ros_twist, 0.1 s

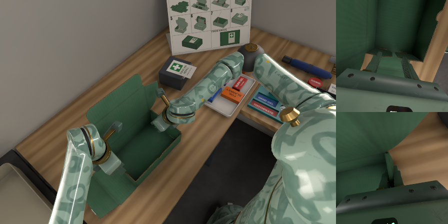R 566 -114 37, 54 -4 -84, -7 -100 0, 10. L 555 115 81, -1 -16 -99, -99 13 -1, 56. Base. Camera 261 198 724, 36 -44 -82, -80 -60 -2

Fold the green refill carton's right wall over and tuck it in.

right_twist: {linear: {x: 0.000, y: 0.001, z: -0.051}, angular: {x: 0.00, y: 0.00, z: 0.00}}
right_gripper: {position: 0.008}
left_twist: {linear: {x: 0.000, y: 0.000, z: 0.000}, angular: {x: 0.00, y: 0.00, z: 0.00}}
left_gripper: {position: 0.056}
cmd_vel: {linear: {x: 0.000, y: 0.000}, angular: {z: 0.00}}
